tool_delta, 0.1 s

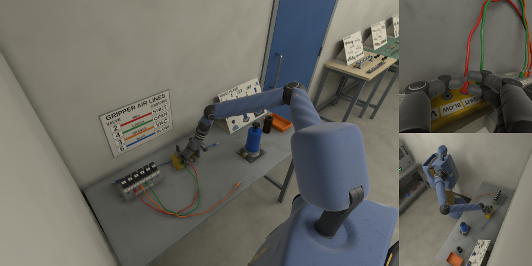R -85 1041 963, -39 87 -31, -62 -50 -60, 4, tips 0 -14 158, 15 11 161, -15 14 160. Base. Camera 1098, -1 64 77, 100 1 0

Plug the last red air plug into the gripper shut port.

R500499502500500500496t500505496i500496496m500495497
